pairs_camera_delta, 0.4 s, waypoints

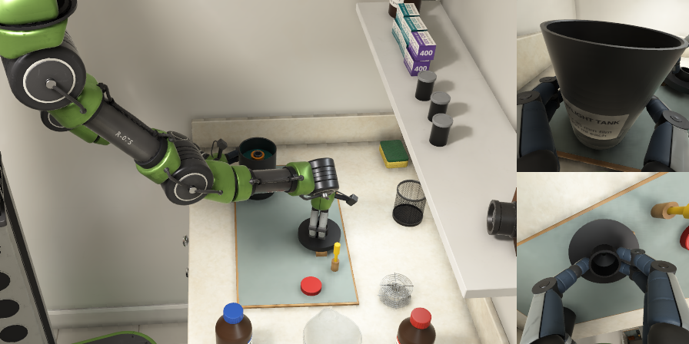R 157 137 1760, -1 76 65, -25 62 -74, 35, tips 0 -25 144, 12 27 146, -12 27 146. L -3 -7 1901, 96 6 28, 18 64 -75, 101, tips 0 62 146, 12 -55 147, -12 -57 147. Base. Camera 1304, 1 -76 -65

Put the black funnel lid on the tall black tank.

R: position x=-16 y=-48 z=-20 rotation rx=+0.1 ry=-6.6 rz=-5.7 grip=-15 thumb thumb_x=+0 thumb_y=+25 thumb_z=-10 index index_x=+0 index_y=-22 index_z=-7 middle middle_x=+0 middle_y=-22 middle_z=-7 | L: position x=+0 y=+1 z=-1 grip=-20 thumb thumb_x=+0 thumb_y=-28 thumb_z=+1 index index_x=+0 index_y=+20 index_z=+0 middle middle_x=+0 middle_y=+22 middle_z=+0 | base forward=+0 left=+0 turn_left=+0.0
